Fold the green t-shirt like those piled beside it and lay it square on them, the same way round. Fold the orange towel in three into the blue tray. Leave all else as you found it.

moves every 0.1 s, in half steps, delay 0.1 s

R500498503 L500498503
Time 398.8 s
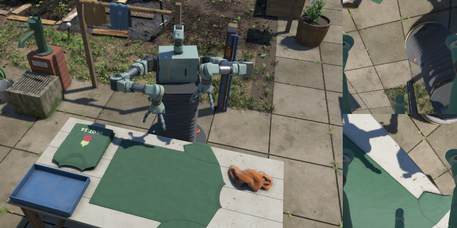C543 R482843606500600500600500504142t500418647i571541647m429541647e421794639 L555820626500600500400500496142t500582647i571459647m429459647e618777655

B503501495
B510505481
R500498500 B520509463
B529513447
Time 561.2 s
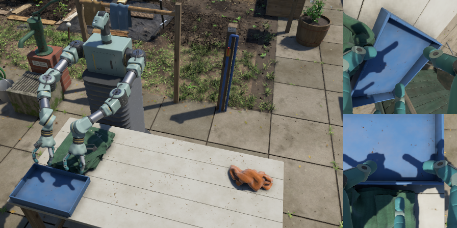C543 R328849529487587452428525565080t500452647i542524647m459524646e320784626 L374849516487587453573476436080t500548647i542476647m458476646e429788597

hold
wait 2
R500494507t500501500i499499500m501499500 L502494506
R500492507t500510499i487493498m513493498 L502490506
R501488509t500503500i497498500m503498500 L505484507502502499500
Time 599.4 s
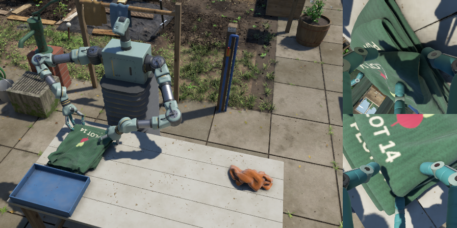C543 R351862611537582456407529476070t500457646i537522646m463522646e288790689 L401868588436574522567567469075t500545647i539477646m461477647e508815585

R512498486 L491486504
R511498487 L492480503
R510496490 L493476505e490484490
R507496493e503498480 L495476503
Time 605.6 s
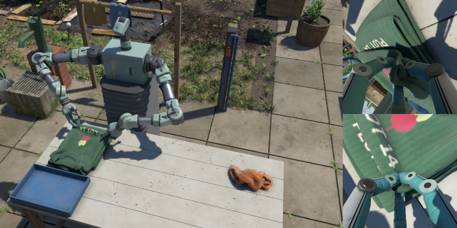C543 R351860612538582457408529474002t500494646i505502647m487507647e288789691 L403861590436575520569567471007t500509646i511492646m492491648e510811584

R504490512 L507490524
R502492513500496500500 L510492527
R503494515500496500500 L509492530502498499500
R503494515500496500500 L509492530
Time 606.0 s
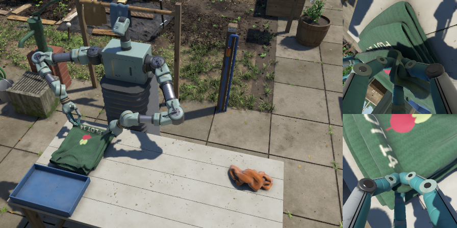C543 R351859614539582457408529472002t500494646i505502647m487507647e288788692 L404860594437575520569566472007t500509646i511492646m492491648e511811584

R505492514500496500500 L509492530500496497500
R505492514501496502500 L509492530
R503494515501496502500 L511494529
R503494515500494500500 L511494529500498500500
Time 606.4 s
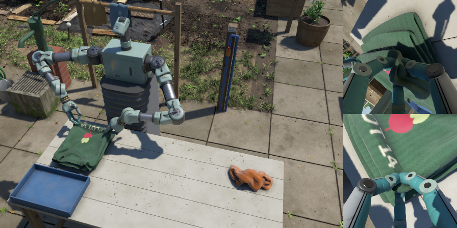C543 R351858616540582459409529470002t500494646i505502647m487507647e288788694 L405860598437575519571566474007t500509646i511492646m492491648e512811585

R502496513 L510496527502496499500e506498501
R502496513500496500500 L507496524
R501496512500496500500 L506496523
R501496512 L506496518500498500500
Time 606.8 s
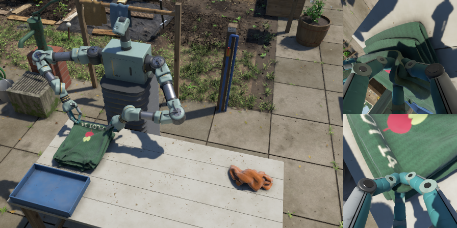C543 R351858618541582460410529468002t500494646i505502647m487507647e288787696 L406859603437576518571565475007t500509646i511492646m492491648e513812585

R500496510 L506496515
R497498510501498502500 L504498512500498500500
R494500509 L500500510
R491504509500498500500 L495502511
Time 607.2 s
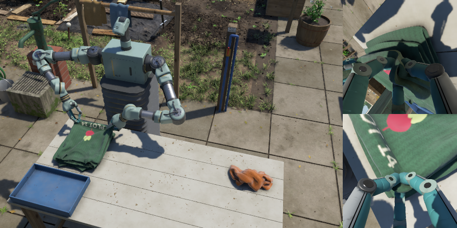C543 R351858619541582460410529467002t500494646i505502647m487507647e288787697 L406859605437576518572565476007t500509646i511492646m492491648e513812585

R487506509498498501500 L491506511500498500500e488520504
R485508510 L488508511e485528506
R483508510 L485508510e483532507
R484510509500498500500 L485508510
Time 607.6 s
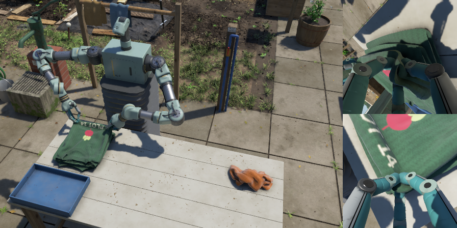C543 R348860621542582460411529465002t500494646i505502647m487507647e288787700 L404861606437576517572565477007t500509646i511492646m492491648e511816586

R484508509 L487508509
R487508506 L490506507
R492504506 L493504505e490518507
hold
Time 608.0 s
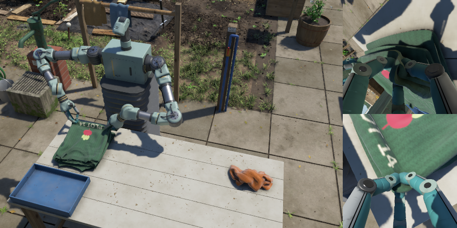C543 R346861622542582461411529465002t500494646i505502647m487507647e288787701 L402862608437576517572565477007t500509646i511492646m492491648e509819587

R500498503 L500500503
L501498502500498500500
hold
hold
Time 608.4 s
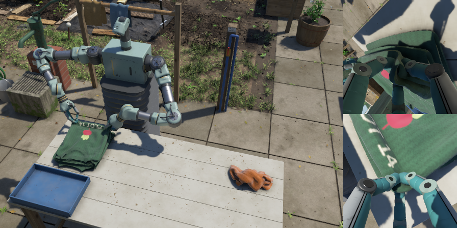C543 R346862622542582461411529465002t500494646i505502647m487507647e288787701 L401863608437576517572565477007t500509646i511492646m492491648e508821588

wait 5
R503498500 L504500499
R504500499 L505502497
R505504497 L507504495498502501500
R505506494501502502500 L507506493498504501500
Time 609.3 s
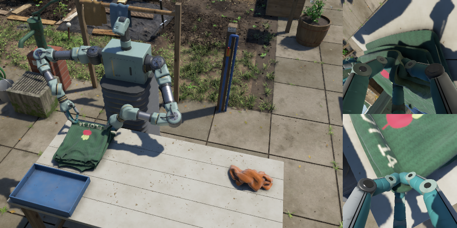C543 R346862622542582461411529465002t500494646i505502647m487507647e288787701 L401863607437576517572565478007t500509646i511492646m492491648e508821588

R507508493 L507508490
R509510491500504500500 L509510489498504501500
R507510490498504501500 L509510489
R509508491 L509508489498504501500
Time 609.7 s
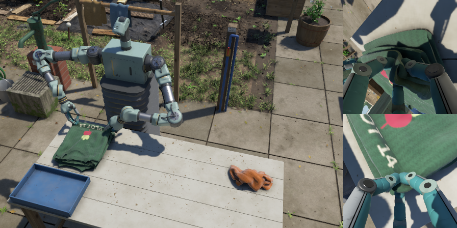C543 R347864620541582461410529466002t500494646i505502647m487507647e288788699 L402865606437575518571566475007t500509646i511492646m492491648e509821588

R507506493 L509506491
R505504497500502500500 L507504493
R503502498
hold
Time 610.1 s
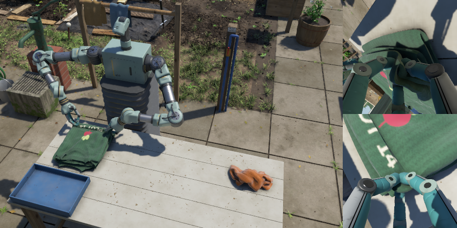C543 R347865619541582460410529467002t500494646i505502647m487507647e288789697 L403866604437575518571566474007t500509646i511492646m492491648e511821588

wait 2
R503496500t500531476i463479459 L501496502t500468476m538527459
R503494498t500521484i472485472m531482474 L500494503t500477484i472518477m529521472
R505494497t500498496i496499492m509495492 Lt500500495i494506493m506508490
R506494498t500481500i518511499m490506499 L498492504499500498500t500519500i512495500m485496498
R506494498t500477501i522515501m486509500 L498492504t500521500i516492501m481493499
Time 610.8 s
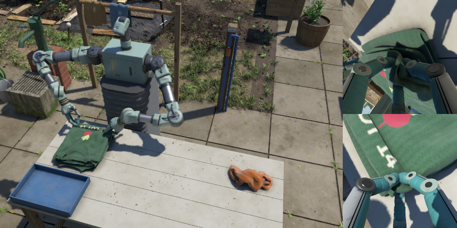C543 R348865618541582460410529468005t500491645i507501645m487507645e288789696 L403866604437575518571566474010t500512645i512492644m490492646e510821588

Rt500476502i523516502m484510501 L498492504t500520501i517491502m481491501
R506494498500500503500t500489501i511507501m489507501 L498492504t500508500i509495501m490495501
Rt500498500i503502500m497502500 L497492502t500501501i502499501m498498501
R506494501i497498500m503499500 L497492502t500498500i497502500m503501500
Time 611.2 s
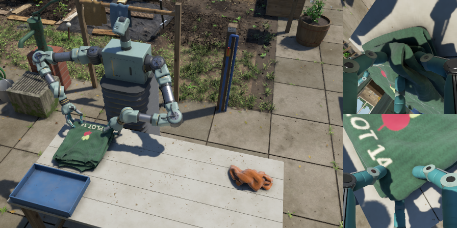C543 R348865618540582460410529468049t500467646i528516646m472516646e288789696 L402865604437576518571565474048t500533646i528484646m472484646e509820588

Rt500513496i484491494m517490494 L500492503t500488496i484509494m516509494
R504494502t500523491i472484486m529484486 L500492503t500499500i499501500m501501500
R502494503t500523490i473484484m528484484 L500492503t500493498i492505497m508505497
R501492504t500511497i488493495m513493495 L501492502t500489497i488507495m511507495
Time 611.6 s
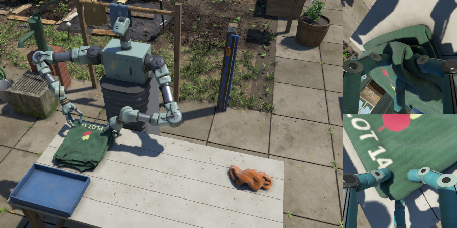C543 R348864618540582460410528468019t500480643i513508641m486508641e288789696 L402864604437576518571565474030t500525644i519489644m481489644e509820587

R500492507t500501502i498500502m503499501 L504494502t500492498i491505497m509505497
R495494511t500498503i501503504m500501503 L511496502t500498500i498501500m502501500
R492496516i501503503m499501502 L519498499t500501502i502499503m498498503
R485496520t500499501i502502502m499501502 L525498497t500502502i503498503m497498503
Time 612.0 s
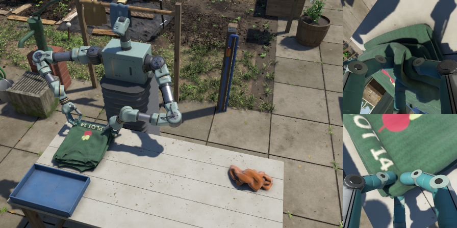C543 R348863619540582460409528468010t500484643i510504641m489505642e288788697 L402863604437576518571565474016t500519643i513493642m487493642e509820587

R485496523t500500502i502502502m499501502 L527498496i503498502m497498502
R482496523t500499502i502502502m499501502 L528498495
R482496523i502502502m499501501 L531498495t500500501m498499501
R481498518 L531498495i501500501e525486504
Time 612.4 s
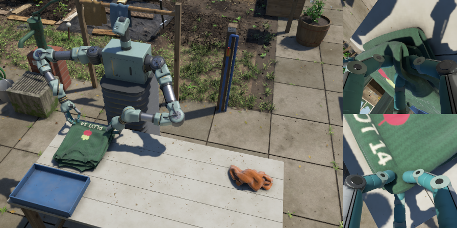C543 R345863622540582460410528468016t500483646i513507644m487507645e288787701 L405863604437576518571565474023t500521645i516490645m484490645e513819588

R482496513m500501501 L530498494t500500501i501500501
R483492507500502500500m499501501 L529494492499502498500
R483484500503504500500 L529488489498502497500
R481474491507508503500 L528476485495504493500t500504500i504498500m495498501
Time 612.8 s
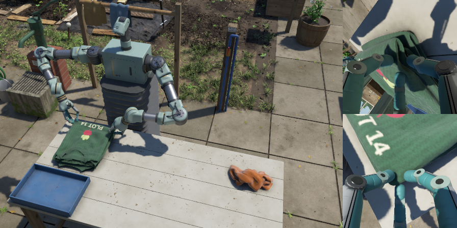C543 R342863624540582459409528468018t500482646i514508645m486508646e289786706 L411863602438576518571565473025t500521647i518490646m483490645e518816589

R481464484511510505500t500492501i509505502m491505501 L528466480493506490500t500509500i509495500m491495501
R479454478513512505500t500487501i513507502m488507501 L526456474491508487500
R479446473516514506500i511506500 L526450472490510485500
R478442469517516507500i506503500 L525446470488510484500t500502500
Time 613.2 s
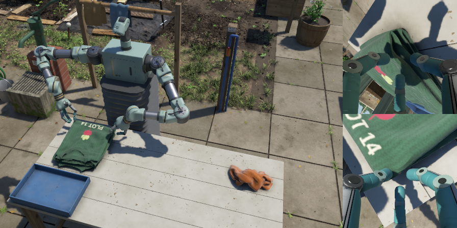C543 R338857622536585462407528475037t500473647i523513647m477513647e288785704 L415858598443580517574560468042t500529647i525486646m475486646e519809586

R480438468519516509500 L524442468488512484500
R481438467519516509500i501501500 L522442469487512482500
R481440469520516508500e499480447 L521444471487512485500e488456484
R485446472517514507500e500478448 L519450475488510484500e489436481
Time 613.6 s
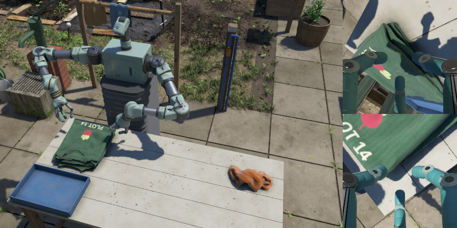C543 R334849617530590468405526485045t500469647i526515647m474515647e288783699 L418850593450586515576551461044t500530647i527485646m474485646e518801584

R485452476515514507500 L517456476491508487500
R490462483511510505500 L513466481492506489500
R494474487507508503500 L509476489494504492500
R498484494 L507486495
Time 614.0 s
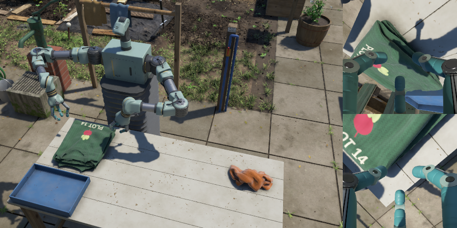C543 R331841613524594474403524495045t500469647i526515646m474515647e288780692 L421843589458590512578542454045t500530647i527485646m474485646e516791581

L504492499
R503494500501500502500
hold
hold
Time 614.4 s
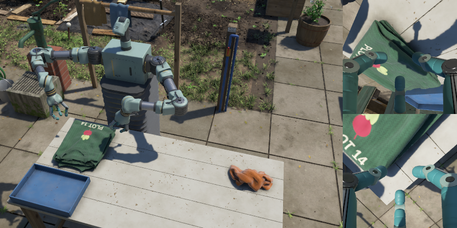C543 R330840612523594476403524497045t500469647i526515646m474515647e288779691 L422842588460591511578540452045t500530647i527485646m474485646e516789581

R501498502
R504498502t500492500i507504500m493504500 L504498502500502500500t500508500i506496500m493496500
R507498500t500484500i514508500m486508500 L509496499499504498500
R515500497504502502500t500478500i520512500m480512500 L517494496498506497500
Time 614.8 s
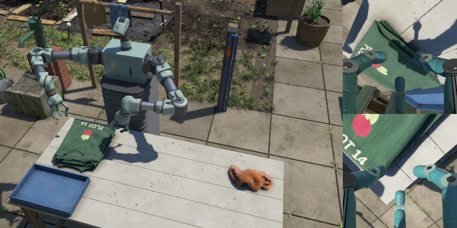C543 R330840612523594476403523497053t500465647i530517647m470517647e288779691 L422842588460591511578540452052t500534647i529483646m471483647e516789581

R523500494505504504500t500481500i518510500m482510500 L526490492497508495500
R531502492506506505500m488507499 L538488488494512492500
R539504489507508507500t500495499 L547486484492516489500
R544508489509508509500 L555484481492520486500
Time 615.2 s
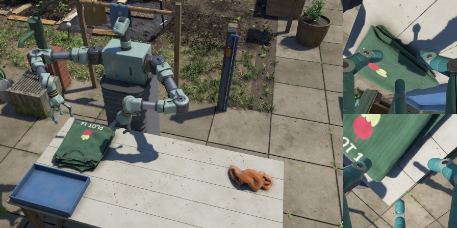C543 R334840611521595478402521500097t500443647i549528647m451528647e288779687 L426841586464593511577536447060t500538647i533481646m467481647e517787581

R546512489511510509500 L561482479491522484500
R546518489513510511500 L568480474490524483500
R545524488513512511500 L569478473489526481500
R542530487513510511500 L572480474489526481500
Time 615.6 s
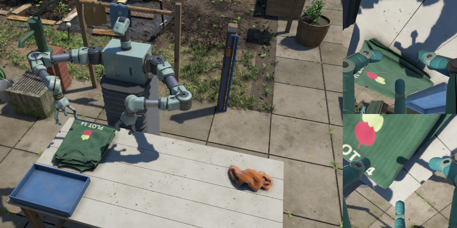C543 R341843609515597483402516507100t500442646i550529647m450529646e290779676 L436838582473596510572526436060t500538647i533481646m467481647e521781582

R538534488513512511500 L572478474489526481500
R533536491513510511500 L572480474489526481500
R528540495513512511500 L572478474489524481500
R524542495513510511500 L567480477490524483500
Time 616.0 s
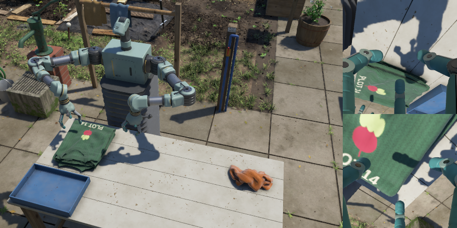C543 R346849606508599490401509514100t500442646i550529647m450529646e293780664 L448835576485599506564515424060t500538647i533481646m467481647e526774585

R518542494511510509500 L563482478490522483500
R513540498511508509500 L553484482491520484500
R509538499510508507500 L547486484492518486500
R507530500506506505500 L538488488495514489500e506474508
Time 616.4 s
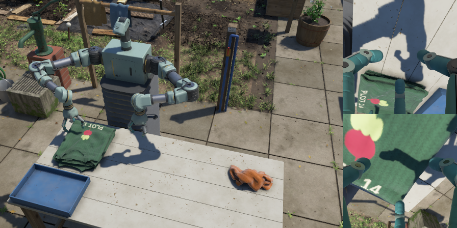C543 R349856606502600497402503520100t500442646i550529647m450529646e297783655 L458833572495600502554504416060t500538647i533481646m467481647e530769587

R504522499505504504500 L526490492497510492500e503480505
R504512502 L517492496
hold
R500500503 L503498500499500498500
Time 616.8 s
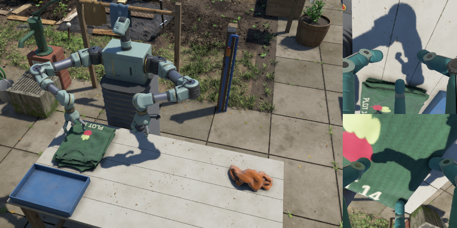C543 R350860605500600500403500522100t500442646i550529647m450529646e299785651 L463831570499600500550501413060t500538647i533481646m467481647e531766589

L501498502
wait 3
R501498502
L500498503
hold
L498498504
hold
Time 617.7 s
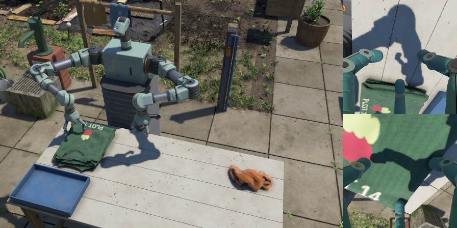C543 R350861605500600500403500522100t500442646i550529647m450529646e299785651 L463831570500600500550500413060t500538647i533481646m467481647e531765589

hold
hold
hold
R501502502
R501506502
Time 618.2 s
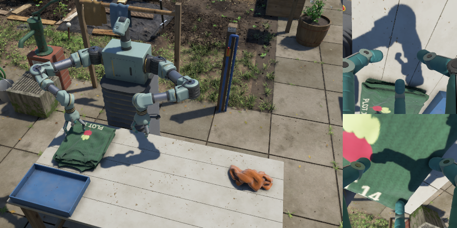C543 R350861605500600500403500522100t500442646i550529647m450529646e299785651 L463831570500600500550500413060t500538647i533481646m467481647e531765589

R500512503
R500512503
R500514503
R501512502
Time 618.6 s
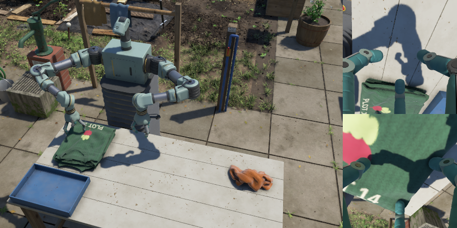C543 R350863605500600500403500522100t500442646i550529647m450529646e299786651 L463831570500600500550500413060t500538647i533481646m467481647e531765589

R501512502
R501512502
R501514502
R501514502
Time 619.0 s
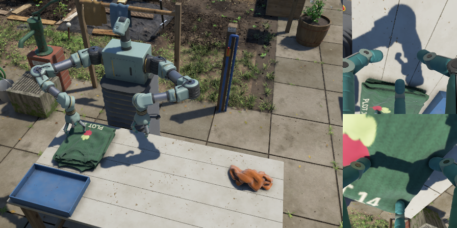C543 R350865605500600500403500522100t500442646i550529647m450529646e299787651 L463831570500600500550500413060t500538647i533481646m467481647e531765589

R501514502
R500514503
R500514503
R500514503
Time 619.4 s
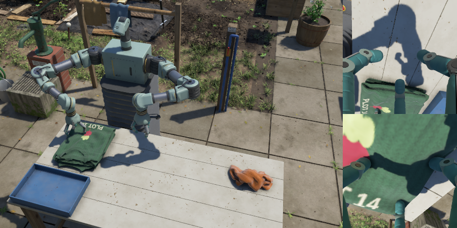C543 R350868605500600500403500522100t500442646i550529647m450529646e299789651 L463831570500600500550500413060t500538647i533481646m467481647e531765589

R500514503i501501500
R500514503t500499501
R500516503m499499501
R502516503
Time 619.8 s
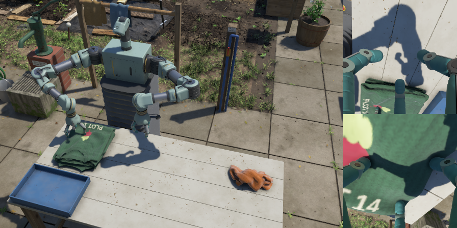C543 R350870605500600500403500522100t500442647i550530647m450529646e300790651 L463831570500600500550500413060t500538647i533481646m467481647e531765589

R502508503
R500494503
Ri501499500m499500500
hold
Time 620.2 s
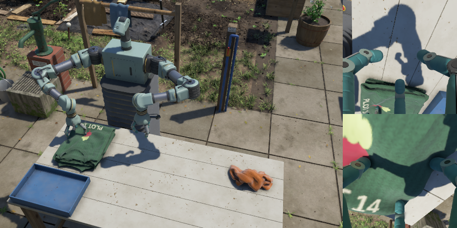C543 R350870605500600500403500522100t500442647i550530646m450529647e300790650 L463831570500600500550500413060t500538647i533481646m467481647e531765589

Rt500500499
Ri500499500
hold
R502484503m499501499
R502458503
R502446503
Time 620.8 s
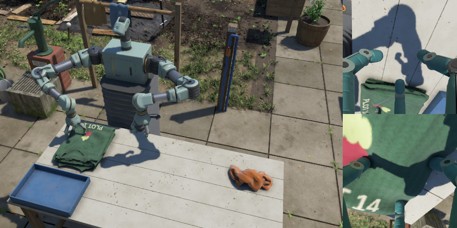C543 R350869605500600500403500522100t500442646i550529646m450529647e300790651 L463831570500600500550500413060t500538647i533481646m467481647e531765589

R500456503
hold
Rm501500500
hold
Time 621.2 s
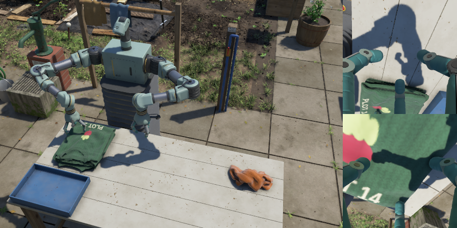C543 R350863606500600500402500522101t500442646i550529646m449529646e299786651 L463831570500600500550500413060t500538647i533481646m467481647e531765589

hold
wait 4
R498492501
R500486500
R500476493
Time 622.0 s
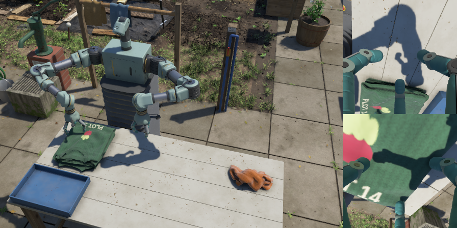C543 R350862605500600500403500522100t500442646i550529646m450529646e299785651 L463831570500600500550500413060t500538647i533481646m467481647e531765589

R498468484
R495464465
R493462446
R490468424
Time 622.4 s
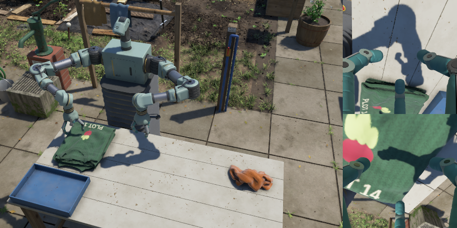C543 R349857602500600500403500522100t500442646i550529646m450529646e299783650 L463831570500600500550500413060t500538647i533481646m467481647e531765589

R489476408498502501500
R486488397
R486498397
R485510406
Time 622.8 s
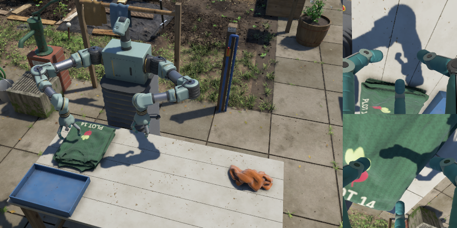C543 R346854584500600500403500523100t500442646i550529646m450529646e306781640 L463831570500600500550500413060t500538647i533481646m467481647e531765589

R488520420
R491526443
R493528463
R496524481
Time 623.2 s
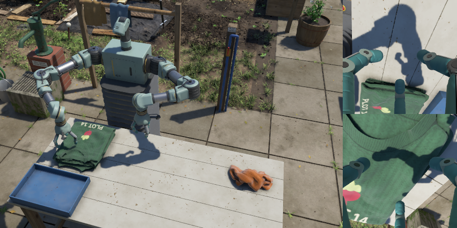C543 R344858573500600500403500523100t500442646i550529646m450529646e310782634 L463831570500600500550500413060t500538647i533481646m467481647e531765589

R499518491
hold
hold
hold
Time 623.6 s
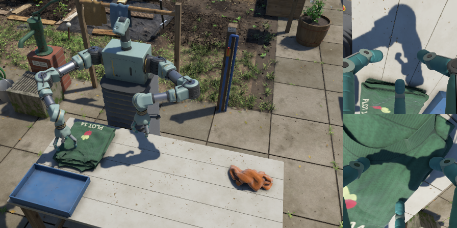C543 R344861571500600500403500523100t500442646i550529646m450529646e312785633 L463831570500600500550500413060t500538647i533481646m467481647e531765589

hold
R500500503
R500506503
R500510503
R500512503
R501512502
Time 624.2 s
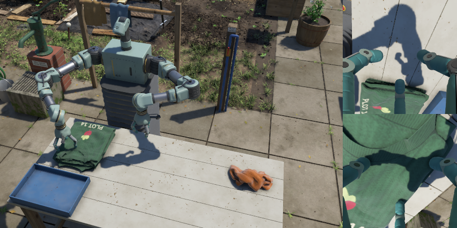C543 R344862571500600500403500523100t500442646i550529646m450529646e312785633 L463831570500600500550500413060t500538647i533481646m467481647e531765589

R501512502
R501512502
R500512503
R500512503
